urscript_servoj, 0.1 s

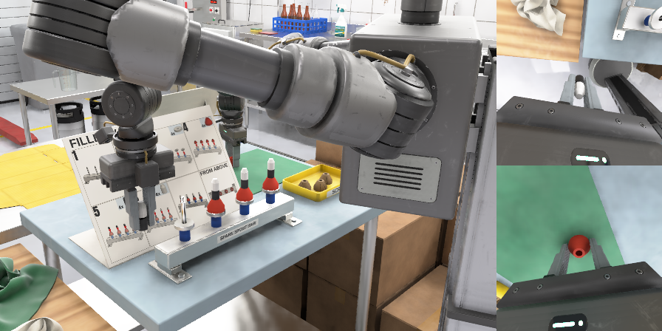R joints 83 34 -123 35 -62 26 51, 612 -523 15, 0 0 -100, 75 -66 -1, 39. L joints 115 40 -115 124 -73 11 140, 445 269 213, 1 0 -100, -54 -84 0, 17. Torso joints 807. Base. Camera -2 928 615, 34 -87 -36, -93 -36 0
servoj([1.4428, 0.5899, -2.1462, 0.6073, -1.0796, 0.4496, 0.8838]) # right
rq_move(165) # right
servoj([2.0147, 0.6935, -2.0023, 2.1719, -1.2671, 0.1960, 2.4384]) # left
rq_move(216) # left
set_torso([0.807])
set_base([0.000, 0.000, 0.0000])

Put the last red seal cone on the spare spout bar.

servoj([1.4590, 0.6010, -2.1382, 0.6307, -1.0932, 0.4366, 0.8847]) # right
rq_move(197) # right
servoj([2.0149, 0.6938, -2.0021, 2.1729, -1.2672, 0.1958, 2.4391]) # left
rq_move(236) # left
set_base([0.000, 0.000, 0.0001])
